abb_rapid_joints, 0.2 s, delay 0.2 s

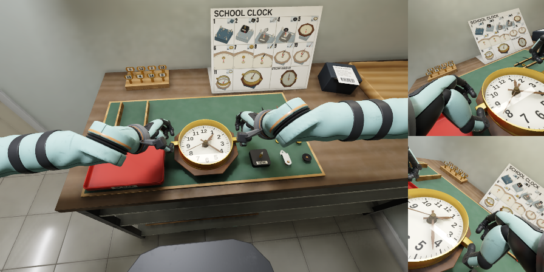R joints 73 69 -72 136 66 -83 120, 438 -136 102, 0 21 -98, 100 1 0, 14, tips 14 21 90, 15 59 91, 5 37 63. L joints 64 57 -65 133 54 -77 128, 437 49 100, 1 -50 -87, -100 -1 -1, 14, tips 14 -20 90, 15 -58 92, 5 -37 63. Torso joints 226. Base. Head -5 46. Camera 148 -7 519, 58 -6 -81, -8 -100 1
T_ROB_R: MoveAbsJ [72.7,69.2,-71.5,136.0,65.8,-83.1,119.9], vmax, fine, tool0;
T_ROB_R: g_MoveTo 14.4;
T_ROB_R: Set_thumb [14.2,20.5,90.0];
T_ROB_R: Set_index [14.6,58.5,91.1];
T_ROB_R: Set_middle [5.1,36.6,62.7];
T_ROB_L: MoveAbsJ [63.7,57.0,-65.1,132.7,53.8,-77.3,127.8], vmax, fine, tool0;
T_ROB_L: g_MoveTo 14.4;
T_ROB_L: Set_thumb [14.1,-20.4,90.1];
T_ROB_L: Set_index [14.6,-58.1,91.7];
T_ROB_L: Set_middle [5.2,-36.6,62.5];
Set_torso [225.7];
Set_base [0.0,0.0,0.0];
Set_head [-4.9,45.9];

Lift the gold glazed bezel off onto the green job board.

T_ROB_R: MoveAbsJ [71.6,68.2,-72.0,135.4,64.0,-83.0,120.2], vmax, fine, tool0;
T_ROB_R: g_MoveTo 15.1;
T_ROB_R: Set_thumb [14.2,19.5,90.9];
T_ROB_R: Set_index [14.5,58.7,91.2];
T_ROB_R: Set_middle [5.1,36.6,62.9];
T_ROB_L: MoveAbsJ [63.1,56.5,-65.4,132.4,52.8,-77.1,127.8], vmax, fine, tool0;
T_ROB_L: g_MoveTo 14.8;
T_ROB_L: Set_thumb [14.2,-20.1,90.0];
T_ROB_L: Set_index [14.6,-58.8,91.9];
T_ROB_L: Set_middle [5.2,-36.7,63.2];
Set_base [0.0,0.1,0.0];
